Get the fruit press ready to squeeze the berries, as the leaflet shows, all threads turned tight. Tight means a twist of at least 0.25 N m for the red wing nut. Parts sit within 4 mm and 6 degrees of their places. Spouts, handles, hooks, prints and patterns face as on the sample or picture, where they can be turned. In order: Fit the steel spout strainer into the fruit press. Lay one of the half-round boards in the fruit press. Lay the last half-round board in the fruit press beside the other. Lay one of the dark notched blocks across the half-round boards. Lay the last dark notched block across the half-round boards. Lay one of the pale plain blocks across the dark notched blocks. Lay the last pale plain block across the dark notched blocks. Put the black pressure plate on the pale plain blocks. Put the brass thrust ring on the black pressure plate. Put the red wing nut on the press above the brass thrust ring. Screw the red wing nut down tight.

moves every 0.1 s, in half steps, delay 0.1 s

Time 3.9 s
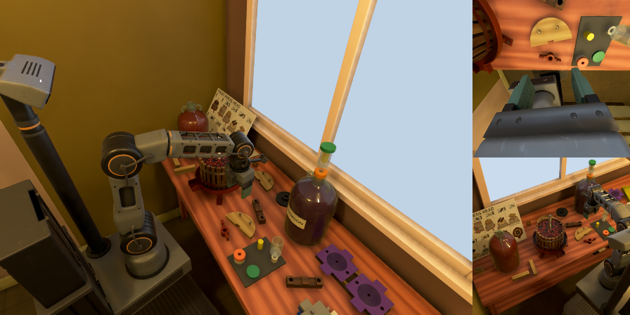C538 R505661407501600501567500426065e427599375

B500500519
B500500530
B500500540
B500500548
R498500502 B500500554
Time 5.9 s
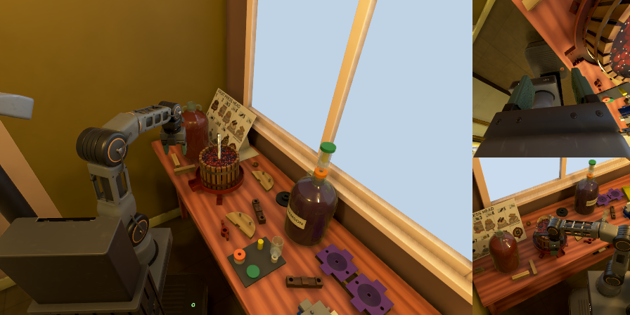C538 R432661465500600501600500508065e410599384

B500500541
R502500500 B500500533
B500500523
B500500514
R502500500 B501500505
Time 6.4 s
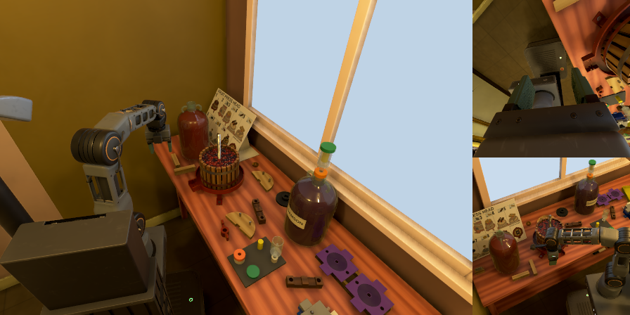C538 R419661467500600501598500520065e407599384

B508500500
B520500499
R498502504 B533500499
B545500500
B554500500
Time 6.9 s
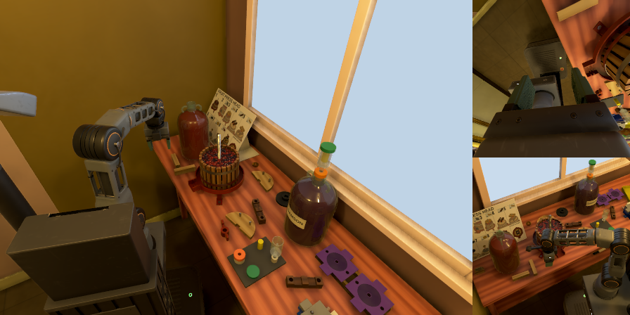C538 R417661477500600501598500521065e405599397

B560500500
B563500499
B565500500
B564500500
B560500500
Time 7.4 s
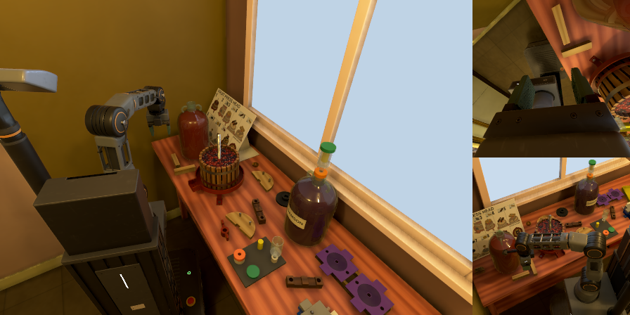C538 R410661509500600501598500521065e398599429

B553500500
B543500500
B532500500
B520500500
B509500500
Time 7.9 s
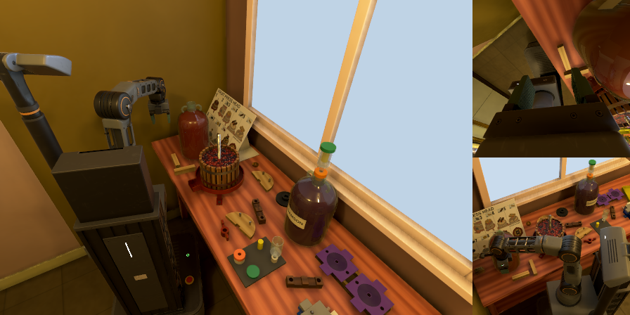C538 R405661532500600501598500521065e393599450

hold
hold
hold
R500500502
R501504508500506500500
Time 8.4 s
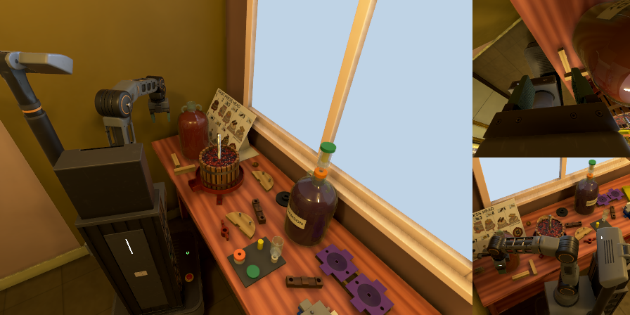C538 R405661533500600501598500521065e393599450

R500512520502514500500
R501522538502526500500
R502530554502536500500
R506540570504548500500
R508546580506556500500
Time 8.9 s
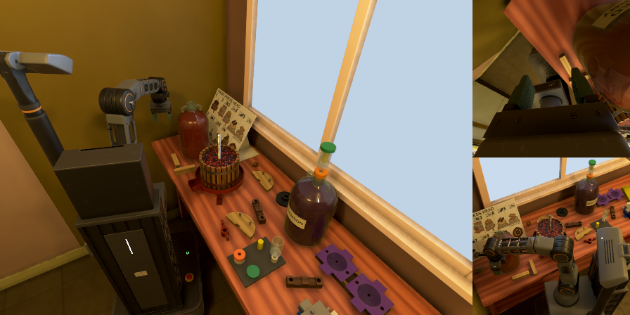C538 R405666542500600503600500499065e394600461

R519550585506560498500
R527550584506562498500
R537552581506562498500
R542552577506560496500
R546554575506560496500
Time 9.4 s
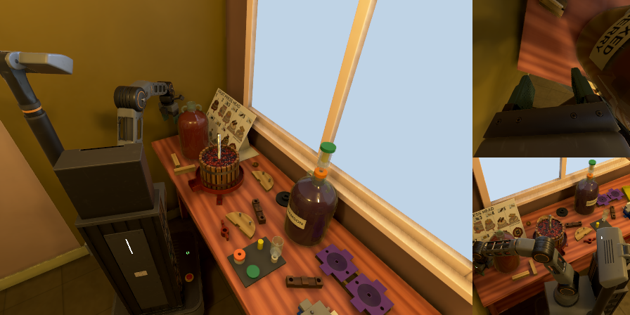C538 R412679564504600506584499446065e398609483

R548552570506558496500
R543552559506550496500
R532548548504538496500
R518540529502524498500
R509530513
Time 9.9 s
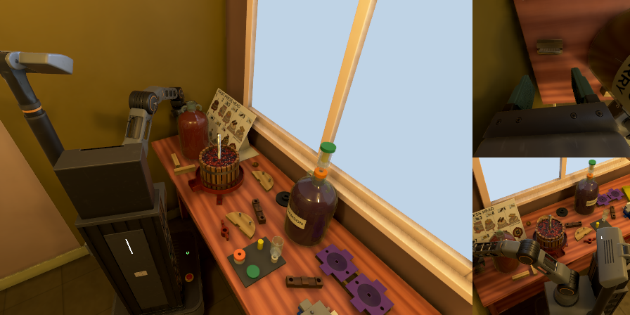C538 R422693580510599506553499415065e402621498

R504516502502502500500
hold
R500500500
hold
hold
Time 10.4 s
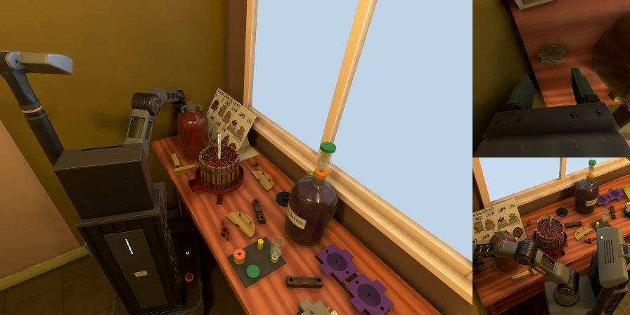C538 R423696581510599506551500414065e403622498

hold
R504506500500504500500
R506516502500508500500
R510530503500512500500
R512540503500514500500
R512544501500510500500
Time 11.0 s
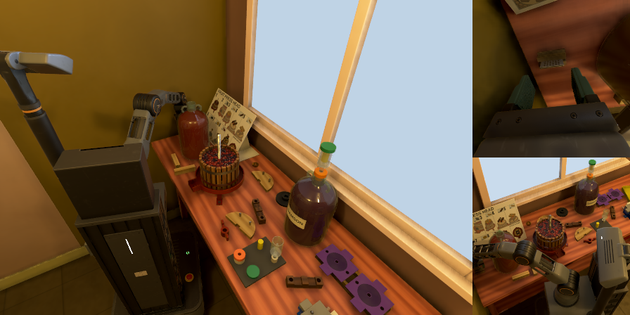C538 R425702581511599505544500410065e404624500

R508540501500504500460
R504530502500500500460
R502520502500500500460
R500510500
R500504500
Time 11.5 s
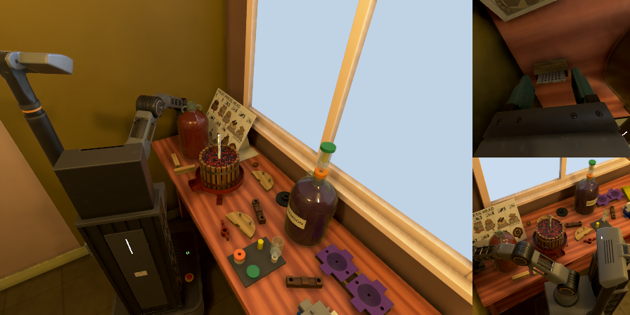C538 R426709581511599505542500409056e405627503

R500500500500500500460
R500500500500500500460
R500500500500500500490
R500500500500500500490
R500500500500500500490
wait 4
R500486500
R500468498
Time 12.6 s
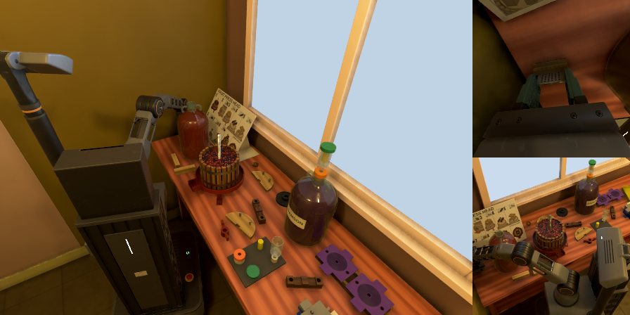C538 R426708581511599505542500409044e405627502

R493446491
R482434475500500498500
R457444445
R437466415500502496500
R434478397502500496500
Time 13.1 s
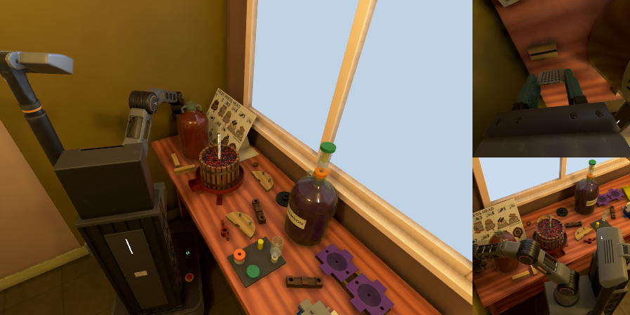C538 R420696573512599505542500409044e401618495

R443482390502500496500
R461486393500500498500
R476490406
R488492431498498500500
R494496456
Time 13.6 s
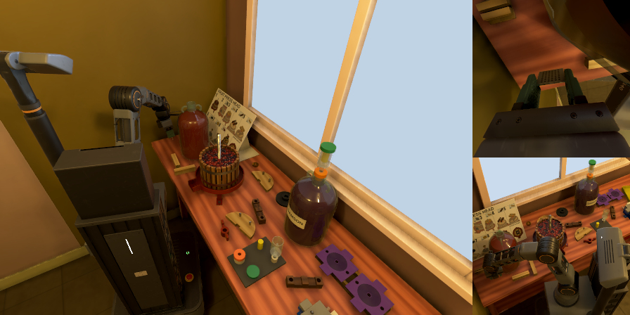C538 R408692546515599507543500410044e394602468

R496498480
hold
R500500500
hold
B499500500
B491500500
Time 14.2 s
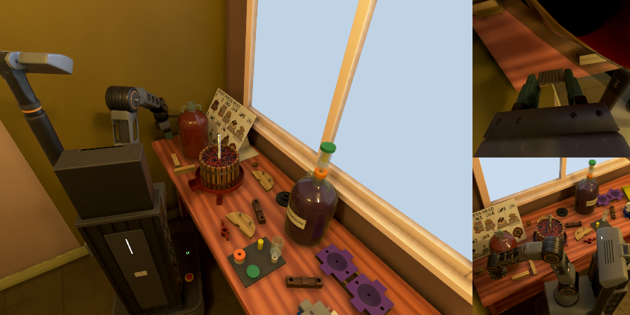C538 R408692543515599506543499410044e394602466

B476500500
B460500500
R502496496502500500500 B450500500
R500498498 B448500501
B453500501
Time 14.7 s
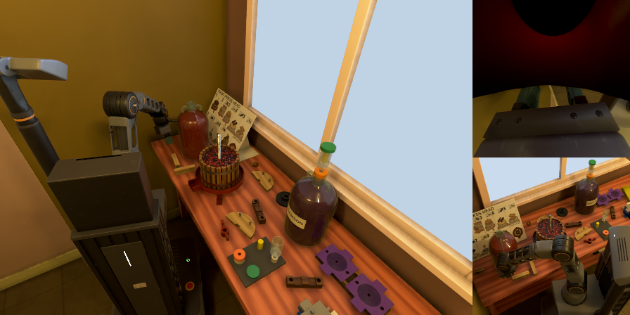C538 R412691526515599506543499410044e398602446

B464500500
B480500500
hold
hold
hold
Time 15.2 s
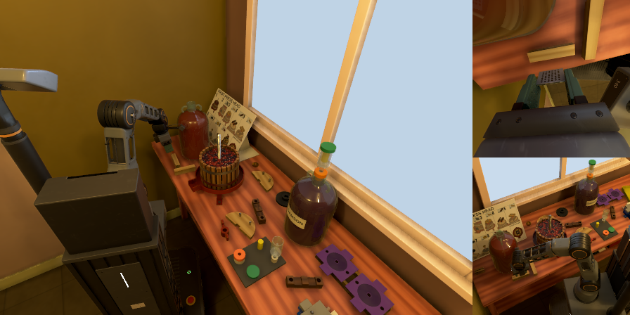C538 R414691513515599507543500410044e400602436

hold
R507498489
R516496477
R531490455500498502500
R541486439
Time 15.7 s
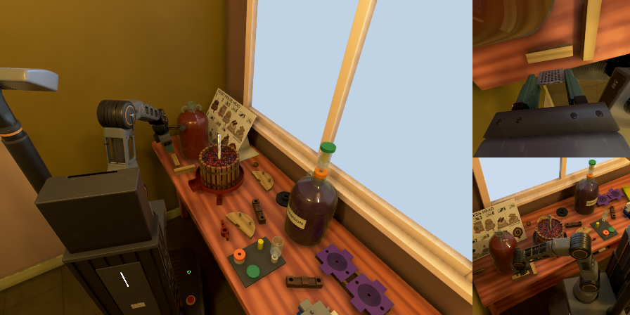C538 R416691510515599507543500410044e401600432

R554482419498496500500
R563480407498496500500
R566480400498496502500
R568480400498496502500
R568480400498496502500
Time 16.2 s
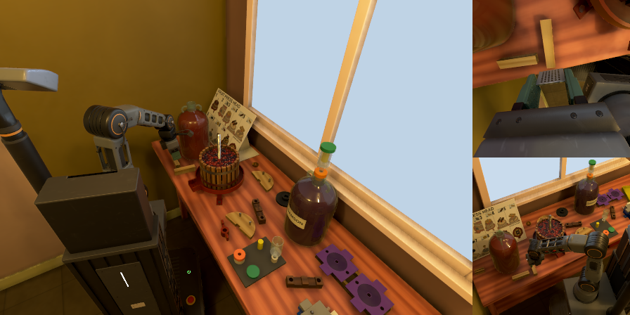C538 R430687489513599507546500411044e399598415

R568478400498496500500
R568480400498496500500
R566486402498496502500
R557496415
R547506432496498500500
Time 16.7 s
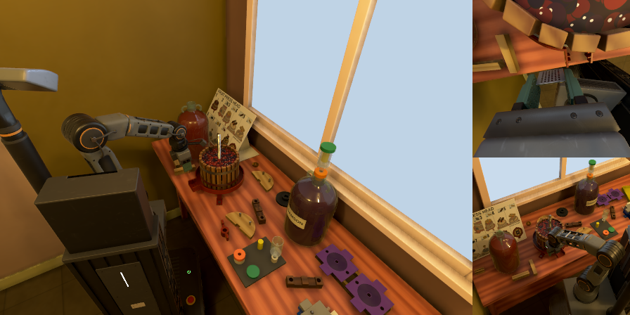C538 R449682461510599507550501413044e387600403

R529518458
R513524481
R504516496
R500508500
R500502500
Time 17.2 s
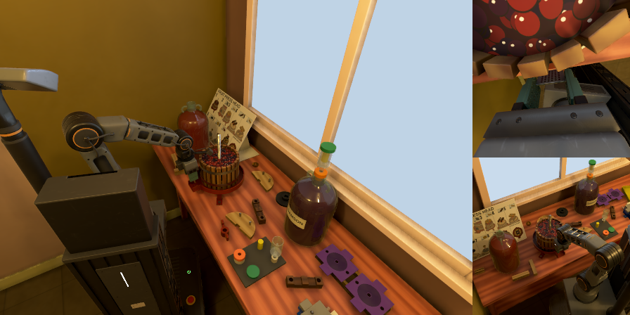C538 R453686453510599506551500414044e387600405

hold
hold
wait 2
R502502502502498500500
R504506502502496500500
R504510502
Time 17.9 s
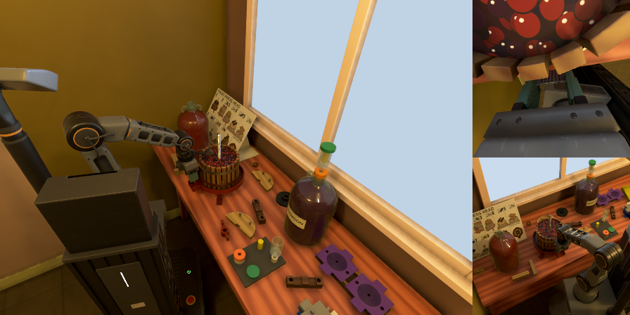C538 R454687453510599507552500414044e388599405

R502510500500498500500
R500510500
R500510500
R500510500
R498510500
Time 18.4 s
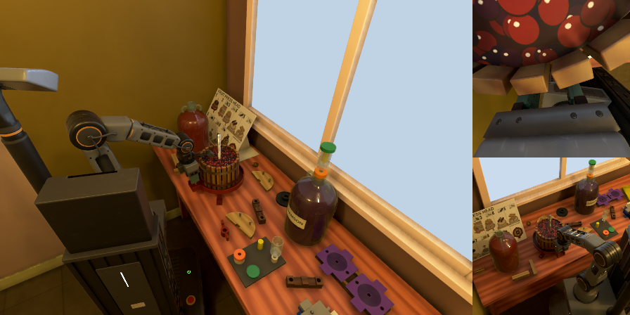C538 R454689453510599507553500415044e389599407

R498512500
R500512500
R500510500
R500510500
R500510500
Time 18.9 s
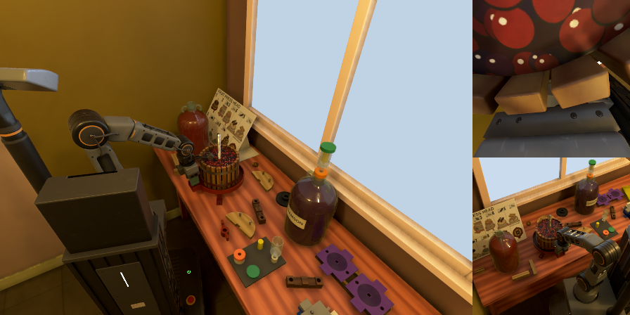C538 R454692453510599507552500415044e390599408

R500510500
R500510500
R500512500
R500510500
hold
